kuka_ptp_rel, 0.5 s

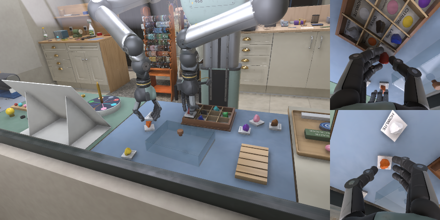R joints 78 39 -111 102 -64 -16 19, 456 -203 860, 0 -1 -100, -68 74 -1, 34, tips 0 -26 145, 23 25 147, 0 26 147, -23 25 147. L joints 74 5 -109 99 -71 -17 34, 356 -39 869, -3 -3 -100, 86 51 -4, 20, tips 0 18 145, 23 -12 145, 0 -20 147, -23 -12 145. Torso joints 858. Base. Camera 1168 245 1310, -80 -40 -45, -41 91 -9

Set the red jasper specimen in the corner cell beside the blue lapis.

R: GRIP(34.2)
L: PTP_REL {A1 -1.41, A2 -1.77, A3 -1.65, A4 -2.16, A5 0.40, A6 -2.24, A7 0.09}
L: GRIP(5.6)
